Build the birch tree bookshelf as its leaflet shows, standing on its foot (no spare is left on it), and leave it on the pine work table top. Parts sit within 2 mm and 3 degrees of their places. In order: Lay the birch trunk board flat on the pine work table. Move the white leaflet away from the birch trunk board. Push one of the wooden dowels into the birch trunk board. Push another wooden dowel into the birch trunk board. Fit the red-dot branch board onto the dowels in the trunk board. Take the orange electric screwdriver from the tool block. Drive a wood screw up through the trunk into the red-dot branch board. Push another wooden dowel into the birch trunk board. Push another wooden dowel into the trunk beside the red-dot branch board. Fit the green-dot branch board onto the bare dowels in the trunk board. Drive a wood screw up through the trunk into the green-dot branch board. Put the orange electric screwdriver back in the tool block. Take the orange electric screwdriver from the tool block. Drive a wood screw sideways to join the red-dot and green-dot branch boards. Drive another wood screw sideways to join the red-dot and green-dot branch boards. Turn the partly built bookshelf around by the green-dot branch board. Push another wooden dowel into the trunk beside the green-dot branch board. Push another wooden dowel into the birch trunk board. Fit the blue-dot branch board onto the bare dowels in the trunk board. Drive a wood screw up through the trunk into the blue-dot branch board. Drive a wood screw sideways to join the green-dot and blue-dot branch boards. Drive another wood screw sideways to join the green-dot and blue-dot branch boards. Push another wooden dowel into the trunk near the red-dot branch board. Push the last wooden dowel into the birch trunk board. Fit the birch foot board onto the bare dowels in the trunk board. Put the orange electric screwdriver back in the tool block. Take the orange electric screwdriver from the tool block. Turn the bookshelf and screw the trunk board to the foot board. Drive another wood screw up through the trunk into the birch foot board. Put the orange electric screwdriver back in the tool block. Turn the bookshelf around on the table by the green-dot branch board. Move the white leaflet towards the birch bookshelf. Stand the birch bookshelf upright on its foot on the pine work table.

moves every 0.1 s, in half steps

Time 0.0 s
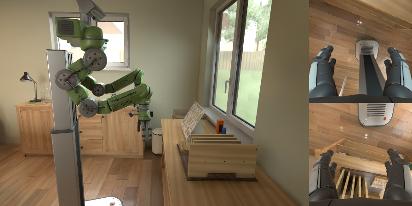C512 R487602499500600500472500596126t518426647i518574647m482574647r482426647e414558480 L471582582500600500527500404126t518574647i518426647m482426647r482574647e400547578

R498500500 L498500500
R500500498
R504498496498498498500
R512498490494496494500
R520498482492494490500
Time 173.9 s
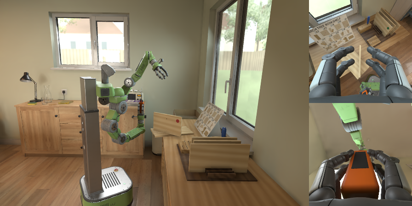C512 R470596671501400501499499400029t518478646i518523646m482526646r482476645e427655606 L523526650558573463446500416030t519523647i518477646m482477646r482523646e442543681

Ri502451468m501448466r501550465
R498498500i502451468m501448466r501550465
Ri502451468m501448466r501550465
R498500500i502451468m501448466r501550465 L496502500
R498506500i502451468m501448466r501550465e500510500 L496510500e500510500
R496516500i502451468m501448466r501550465e500518500 L496518500e500518500
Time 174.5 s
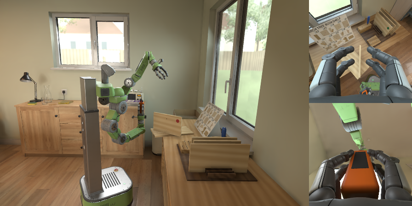C512 R470597670501400501499499400029t518478646i518523646m482526646r482476645e427655606 L523527650558573463446500416030t519523647i518477646m482477646r482523646e442544681

R496524500i502451468m501448466r501550465e500528500 L496526502e502526500
R498530502i502451468m501448466r501550465e500534500 L496532502e502532502
R498538502i502451468m501448466r501550465e500540500 L498540502e502540500
R498544500i502451468m501448466r501550465e500542500 L496546500e502548500
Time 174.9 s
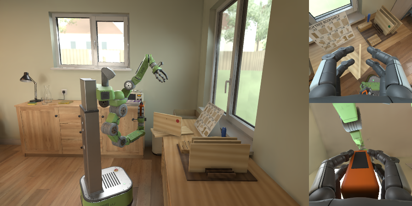C512 R470602671501400501499499400029t518478646i518523646m482526646r482476645e427662606 L523533650558573463446500416030t519523647i518477646m482477646r482523646e442551681

R498550500i502451468m501448466r501550465e500546500 L496552500e502554500
R498552500i502451468m501448466r501550465e500548500 L496554500e502554500
R498548502i502451468m501448466r501550465e500548500 L496550502e502550500
R496542502i502451468m501448466r501550465e500546500 L496544502e502544500
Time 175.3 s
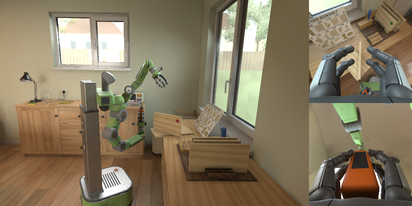C512 R470615671501400501499499400029t518478646i518523646m482526646r482476645e427672606 L523546650558573463446500416030t519523647i518477646m482477646r482523646e442562681

R496540500i502451468m501448466r501550465e500544500 L496540500e500540500
R498540500i502451468m501448466r501550465e500544500 L496540500e500542500
R498542500i502451468m501448466r501550465e500544500 L496544500e502544500
R498542500i502451468m501448466r501550465e500544500 L496544502e502546500
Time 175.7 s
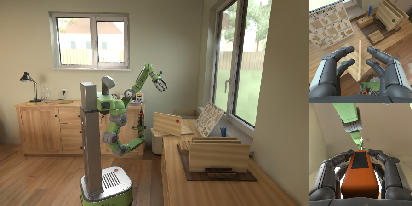C512 R470624670501400501499499400029t518478646i518523646m482526646r482476645e427682606 L523555650558573463446500416030t519523647i518477646m482477646r482523646e442571681

R498540500i502451468m501448466r501550465e500544500 L498542502e502542500
R498540502i502451468m501448466r501550465e500544500 L496542500e502542500
R498538502i502451468m501448466r501550465e500544500 L496540500e500542500
R498542500i502451468m501448466r501550465e500544500 L496542500e502544500
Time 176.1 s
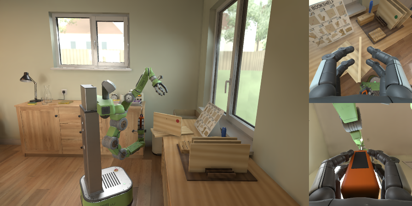C512 R470633671501400501499499400029t518478646i518523646m482526646r482476645e427691606 L523564650558573463446500416030t519523647i518477646m482477646r482523646e442581681

R498540500i502451468m501448466r501550465e500542500 L496542500e502542500
R498538500i502451468m501448466r501550465e500542500 L498542500e500540500
R496538500i502451468m501448466r501550465e500542500 L498540500e500542500
R496540500i502451468m501448466r501550465e500542500 L496540502e502542500
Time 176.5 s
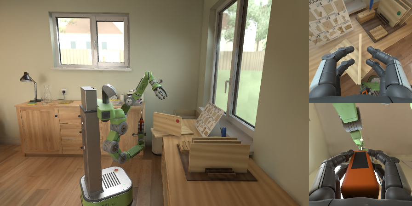C512 R470641671501400501499499400029t518478646i518523646m482526646r482476645e427700606 L523572650558573463446500416030t519523647i518477646m482477646r482523646e442590681

R498540500i502451468m501448466r501550465e500542500 L496542502e502544500
R498540502i502451468m501448466r501550465e500542500 L496542502e502544500
R498538502i502451468m501448466r501550465e500542500 L498540500e500540500
R498538500i502451468m501448466r501550465e500542500 L498538500e500538500
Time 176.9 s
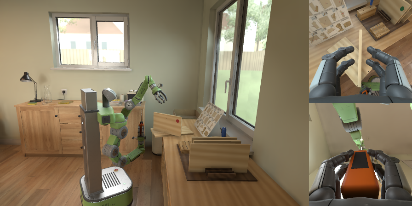C512 R470651671501400501499499400029t518478646i518523646m482526646r482476645e427709606 L523581651558573463446500416030t519523647i518477646m482477646r482523646e442599681

R498538500i502451468m501448466r501550465e500540500 L496538500e500540500
R498538500i502451468m501448466r501550465e500540500 L496540500e502540500
R498538500i502451468m501448466r501550465e500540500 L496540500e502542500
R498538500i502451468m501448466r501550465e500540500 L496540500e502540500
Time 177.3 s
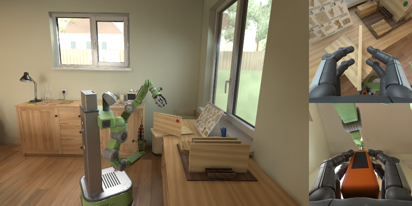C512 R470659671501400501499499400029t518478646i518523646m482526646r482476645e427718606 L523590650558573463446500416030t519523647i518477646m482477646r482523646e442608681

R498536500i501451468m501448466r501550465e500540500 L498538500e500538500
R498536500i501451468m501448466r501550465e500540500 L498536502e500536500
R498536500i501451468m501448466r501550465e500540500 L496538502e502540500
R498536502i501451468m501448466r501550465e500540500 L496538500e502540500
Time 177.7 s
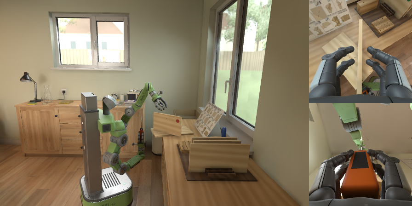C512 R470669670501400501499499400029t518478646i518523646m482526646r482476645e427726606 L523599651558573463446500416030t519523647i518477646m482477646r482523646e442616681

R498530502i501451468m501448466r501550465e500538500 L498532500e500532500
R498522500i501451468m501448466r501550465e498534498 L498522500e498522502
R498512500i501451468m501448466r501550465e498522498 L496514500e500516502
R498506500i501451468m501448466r501550465 L496506500
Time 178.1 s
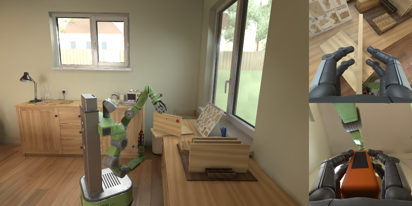C512 R470674671501400501499499400029t518478646i518523646m482526646r482476645e427733606 L523605650558573463446500416030t519523647i518477646m482477646r482523646e442621681

R498500500i501451468m501448466r501550465
Ri501451468m501448466r501550465
Ri501451468m501448466r501550465
Ri501451468m501448466r501550465
R500498502i501451468m501448466r501550465 L498500500
R510504516i501451468m501448466r501550465 L502506498
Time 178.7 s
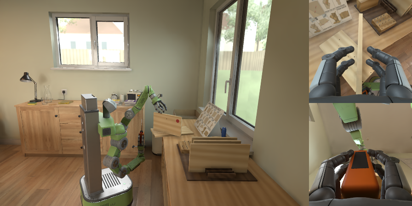C512 R470674671501400501499499400029t518478646i518523646m482526646r482476645e427733606 L523605650558573463446500416030t519523647i518477646m482477646r482523646e442621681

R526514536502498500500i501451468m501448466r501550465 L506514496
R546520552i501451468m501448466r501550465 L510520494500498502500
R562522562502498500500i501451468m501448466r501550465 L510522494
R572516564502498500500i501451468m501448466r501550465 L508522494
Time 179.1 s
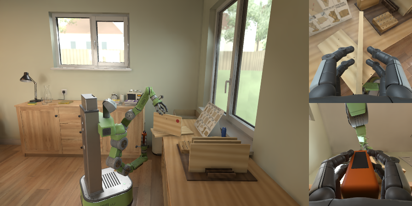C512 R479679680501400499500501400029t518478646i518523646m482526646r482476645e435734618 L525609649557574464447500415030t519523647i518477646m482477646r482523646e443624680

R580512564502498500500i501451468m501448466r501550465 L506524496
R584512562i501451468m501448466r501550465 L504524496
R584512560i501451468m501448466r501550465 L502522496
R582520554500498500500i501451468m501448466r501550465 L502520496
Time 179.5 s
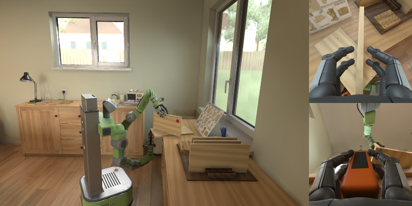C512 R494682692500400498501502400029t518478646i518523646m482526646r482476645e450731635 L527614648557574464447500415030t519523647i518477646m482477646r482523646e445629679

R576530548i501451468m501448466r501550465 L502518496
R554546530i501451468m501448466r501550465 L502514498
R528560508i501451468m501448466r501550465 L500510498t500498500i500501500m500501500r500499500
R500568480498502500500i501451469m501448466r501550466 Lt500495500i500505500m500504500r500495500
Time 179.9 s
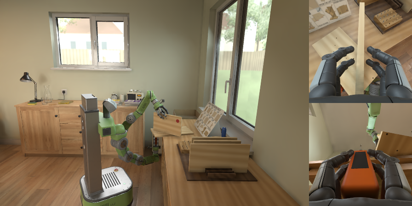C512 R508691700500400497502503400029t518478646i518523646m482526646r482476645e462727647 L527617648557573464447500415030t519523647i518477646m482477646r482523646e445632679

R480568454i501451469m501448466r501550466
R472562432i501451468m501448466r501550465 Lt500495500m500504500r500495500
R474554418i501451468m501448466r501550465 Lt500495500i500505500m500504500r500495500
R488542410498502498500i501451468m501448466r501550465 Lt500495500m500504500r500495500
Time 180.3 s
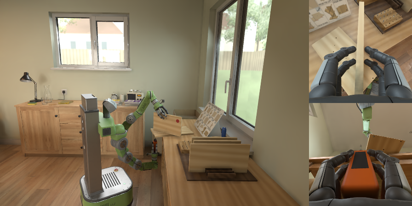C512 R505705690500400499501501400029t518478646i518523646m482526646r482476645e457735638 L527618648557574464447500415020t519517647i518482646m482481646r482518646e445632679

R502534404i501451469m501448466r501550466 Lt500495500i500505500m500504500r500495500
R518524402i501451469m501448466r501550466 Lt500495500i500505500m500504500r500495500
R532518404500502500500i501451468m501448466r501550465 Lt499500500i500501500m500504500r500495500
R540508412498502500500i501451468m501448466r501550465 L498502500t500496498i500505498m500504498r500495498
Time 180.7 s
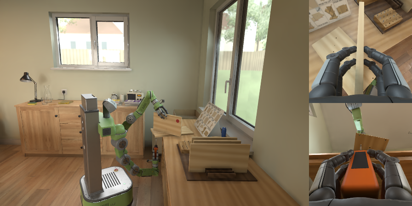C512 R508713668500400501500499400029t518478646i518523646m482526646r482476645e454740626 L527618648557574464447500415012t519513647i518485647m482484647r482513647e445632679

R538502424i501451468m501448466r501550465 L498506500t500481490i500527486m500526487r500475486
R530494446500500500500i501451469m501448466r501550466 L498512500t500468481i500543471m500542472r500459471
R518490468i501451469m501448466r501550466 L498516502t500463474i500549460m500548462r500453461
R508488486i501451468m501448466r501550465e500502496 L498520502t500465475i500549461m500548463r500454463e510524500
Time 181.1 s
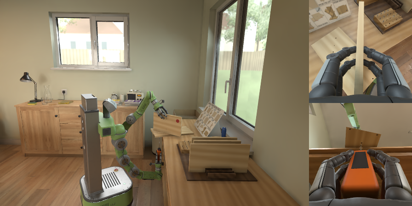C512 R515713656500400502500498400029t518478646i518523646m482526646r482476645e455741621 L527618647558573463447500415008t519510646i518486646m482486645r482510645e445634679

R502490496i501451468m501448466r501550465e498506498 L500524502500500502500r500455464
R500492500i501451468m501448466r501550465e498504500 L502526502i500548462r500455463
Ri501451469m501448466r501550466 L504528502
Ri501451469m501448466r501550466
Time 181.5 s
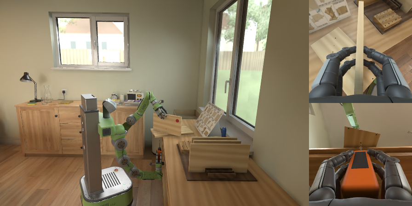C512 R515712655500400501500499400029t518478646i518523646m482526646r482476645e454742621 L527618647559572463446501416008t519510645i518486645m482486645r482510645e446636679

Ri501451468m501448466r501550465
Ri501451468m501448466r501550465
Ri501451468m501448466r501550465
Ri501451469m501448466r501550466
Ri501451469m501448466r501550466
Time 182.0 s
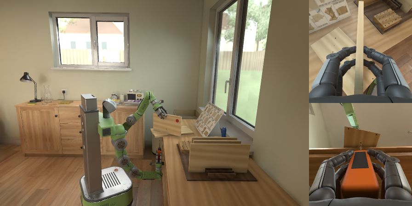C512 R515712655500400501500499400029t518478646i518523646m482526646r482476645e454742621 L527618647559572463446501416008t519510645i518486645m482486645r482510645e446636679

R502496502i501451468m501448466r501550465
R504498502i501451468m501448466r501550465
Ri501451468m501448466r501550465
Ri501451469m501448466r501550466
Ri501451469m501448466r501550466
Ri501451468m501448466r501550465
R500496500i501451468m501448466r501550465
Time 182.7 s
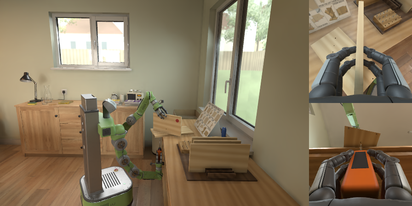C512 R515712655500400501500499400029t518478646i518523646m482526646r482476645e455741621 L527618647559572463446501416008t519510645i518486645m482486645r482510645e446636679

R500492500i501451468m501448466r501550465
R498486502i501451469m501448466r501550466
R498482502500500498500i501451469m501448466r501550466
R496480502i501451468m501448466r501550465
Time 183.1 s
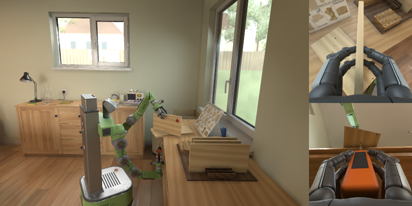C512 R515711655500400501500499400029t518478646i518523646m482526646r482476645e454741621 L527618647559572463446501416008t519510645i518486645m482486645r482510645e446636679

R498480502i501451468m501448466r501550465
R498480502498500498500i501451468m501448466r501550465
R498482502i501451468m501448466r501550465
R498486500i501451469m501448466r501550466
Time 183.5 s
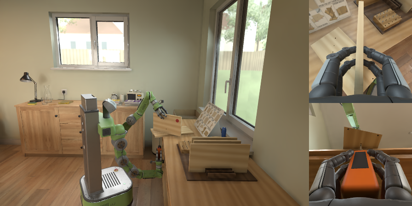C512 R515707656498400502500498400029t518478646i518523646m482526646r482476645e453741620 L527618647559572463446501416008t519510645i518486645m482486645r482510645e446636679

R500486500i501451469m501448466r501550466
R500486500i501451468m501448466r501550465
R500488502i501451468m501448466r501550465
R498490502i501451468m501448466r501550465
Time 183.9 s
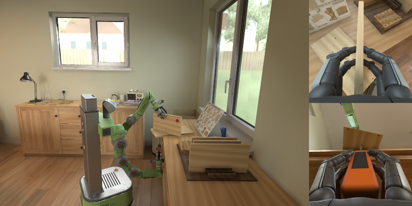C512 R515704656498400502500498400029t518478646i518523646m482526646r482476645e452741620 L527618647559572463446501416008t519510645i518486645m482486645r482510645e446636679

R500490500i501451468m501448466r501550465
R500488500i501451469m501448466r501550466
R498486500i501451469m501448466r501550466
R498484502i501451468m501448466r501550465
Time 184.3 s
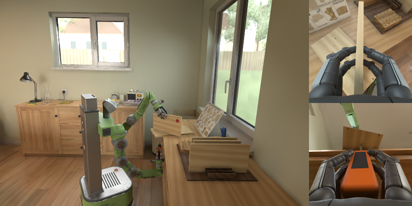C512 R515703656498400502500498400029t518478646i518523646m482526646r482476645e452741619 L527618647559572463446501416008t519510645i518486645m482486645r482510645e446636679

R498490502i501451468m501448466r501550465
Ri501451468m501448466r501550465
R500498500i501451468m501448466r501550465
R500498500i501451468m501448466r501550465
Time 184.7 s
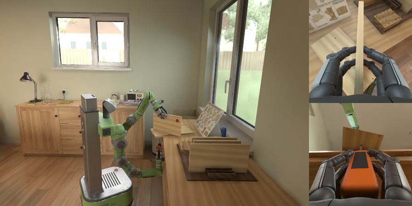C512 R515702656498400502500498400029t518478646i518523646m482526646r482476645e452741619 L527618647559572463446501416008t519510645i518486645m482486645r482510645e446636679

Ri501451468m501448466r501550465
Ri501451468m501448466r501550465
Ri501451468m501448466r501550465
R500494500i501451468m501448466r501550465 L504530502
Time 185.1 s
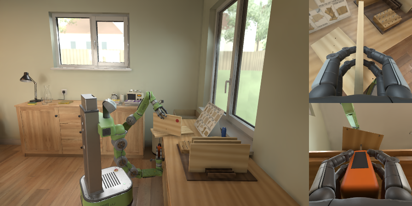C512 R515702656498400502500498400029t518478646i518523646m482526646r482476645e452741619 L527618647559572463446501416008t519510645i518486645m482486645r482510645e446636679

R500490500i501451468m501448466r501550465 L504534502
R500488500i501451468m501448466r501550465 L506536502
R500490500i501451468m501448466r501550465 L508538502
R500490500i501451468m501448466r501550465 L508540502
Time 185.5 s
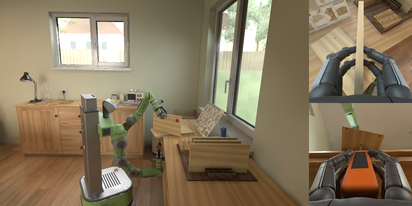C512 R515700655498400502500498400029t518478646i518523646m482526646r482476645e451741619 L526618647559571463446501416008t519510645i518486645m482486645r482509645e446637679

R500490500i501451468m501448466r501550465
R500490500i501451468m501448466r501550465
Ri501451468m501448466r501550465
Ri501451468m501448466r501550465
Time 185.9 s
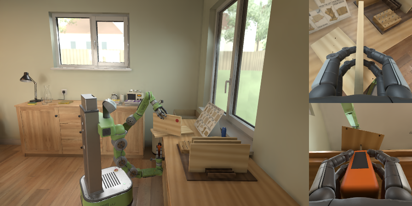C512 R515700655499400502500498400029t518478646i518523646m482526646r482476645e451741619 L526619647560571463446501416008t519510645i518486645m482486645r482509645e446637679

Ri501451468m501448466r501550465
Ri501451469m501448466r501550466
Ri501451469m501448466r501550466
Ri501451468m501448466r501550465
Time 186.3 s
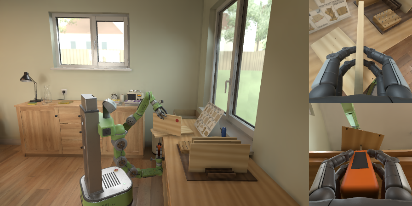C512 R515699655498400502499498400029t518478646i518523646m482526646r482476645e451741619 L526619647559571463446501416008t519510645i518486645m482486645r482509645e446637679

Ri501451468m501448466r501550465
R498486502i501451468m501448466r501550465
R498482502i501451469m501448466r501550466
R500476500t500536479i500451468m500449468r500550469
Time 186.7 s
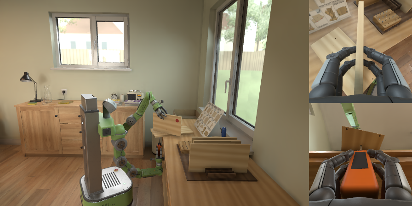C512 R515699655499400502499498400029t518478646i518523645m482526645r482476645e451741619 L526619647559571463446501416008t519510645i518486645m482486645r482509645e446637679

R500472500
R500468500
R500468502
R498468502t499534481i500451469
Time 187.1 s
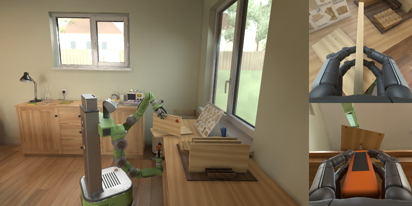C512 R515699655499400503499497400028t519479644i518523645m482526645r482476645e450741618 L526619648559572463446501416008t519510645i518486645m482486645r482509644e446637679

R498468502
hold
hold
hold
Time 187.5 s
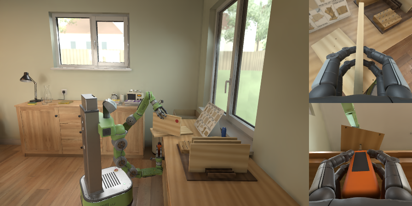C512 R515698656498400503499497400028t519479644i518523645m482526645r482476645e450741618 L526619648559572463446501416008t519510645i518486645m482486645r482509644e446637679

R500474500
R500474500 L510540500
hold
R500474500
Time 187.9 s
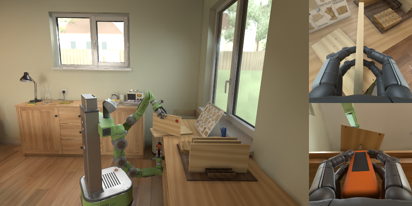C512 R515698655498400503499497400028t519479644i518523645m482526645r482476645e451741618 L526619648559572463446501416008t519510645i518486645m482486645r482509644e446637679

hold
hold
R498474500
hold
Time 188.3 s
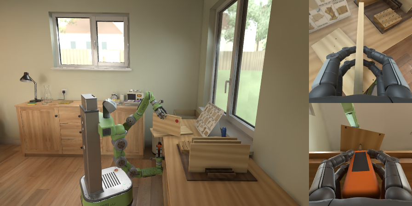C512 R515697655498400503499497400028t519479644i518523645m482526645r482476645e450741618 L526619648559572463446501416008t519510645i518486645m482486645r482509644e446637679

R500474502
hold
R500474500502498500500
R500474500
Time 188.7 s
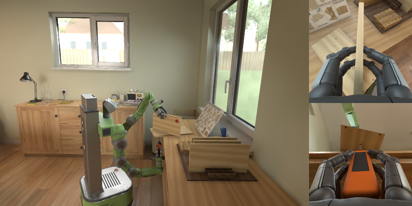C512 R515697655498400502499498400028t519478644i518523645m482526645r482476645e450741618 L526619648559572463446501416008t519510645i518486645m482486645r482509644e446637679

hold
R500474500
hold
R498474500
